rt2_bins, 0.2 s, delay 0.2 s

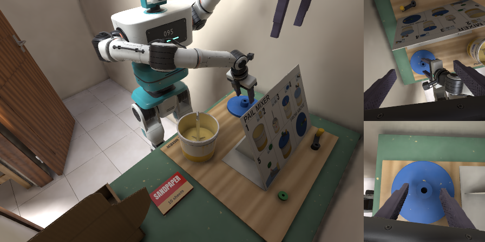R 428 228 81, 1 42 -91, 100 -3 0, 70. L 536 211 433, 0 0 -100, 0 -100 0, 128. Camera 831 -446 657, -59 41 -70, 62 78 -7

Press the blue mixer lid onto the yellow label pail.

0 128 130 118 129 128 128 196 128 128 128 128 128 128 0
